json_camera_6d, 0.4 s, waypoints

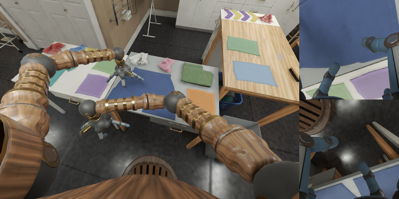R -289 189 823, 0 52 85, -6 -85 52, 69, tips 0 -44 179, 146 0 157, 0 44 179, -146 0 157. L -203 -149 1036, 0 53 85, 5 85 -53, 70, tips 0 44 179, 146 0 158, 0 -45 178, -146 0 157. Base. Head 5 58. Camera 1745, 0 -53 -85
{"right": {"position": [-0.289, 0.189, 0.823], "rotation": [-0.998, 0.047, -0.030, -0.056, -0.850, 0.523], "gripper": 0.069, "thumb": [0.000, -0.044, 0.179], "index": [0.146, 0.000, 0.157], "middle": [0.000, 0.044, 0.179], "ring": [-0.146, 0.000, 0.157]}, "left": {"position": [-0.203, -0.149, 1.036], "rotation": [0.999, -0.047, 0.025, 0.053, 0.849, -0.526], "gripper": 0.070, "thumb": [0.000, 0.044, 0.179], "index": [0.146, 0.000, 0.158], "middle": [0.000, -0.045, 0.178], "ring": [-0.146, 0.000, 0.157]}, "base": [0.000, 0.000, 0.000], "head": [0.087, 1.013]}

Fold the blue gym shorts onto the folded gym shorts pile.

{"right": {"position": [-0.289, 0.189, 0.823], "rotation": [-0.998, 0.046, -0.031, -0.056, -0.850, 0.524], "gripper": 0.070, "thumb": [0.000, -0.044, 0.179], "index": [0.147, 0.000, 0.158], "middle": [0.000, 0.045, 0.179], "ring": [-0.147, 0.000, 0.158]}, "left": {"position": [-0.203, -0.149, 1.036], "rotation": [0.999, -0.046, 0.026, 0.053, 0.849, -0.526], "gripper": 0.070, "thumb": [0.000, 0.045, 0.179], "index": [0.146, 0.000, 0.158], "middle": [0.000, -0.045, 0.178], "ring": [-0.146, 0.000, 0.157]}, "base": [0.066, 0.087, -0.104], "head": [0.085, 1.013]}
